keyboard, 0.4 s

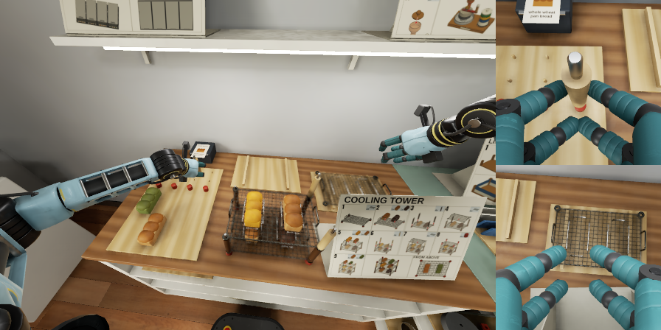R 433 325 383, 2 85 53, 100 -1 -3, 20, tips 18 -18 131, 19 18 131, -19 18 131, -19 -18 131. L -212 486 474, 6 76 64, 99 0 -10, 14, tips 19 14 130, 19 -16 131, -19 -6 128, -19 6 127. Base. Head 6 44. Camera 1514, 0 70 72, 100 0 0

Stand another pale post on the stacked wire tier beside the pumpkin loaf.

L> d75 r24 s40 x13 thumb 0 1 0 index 0 -1 0 middle 0 -1 0 ring 0 1 0
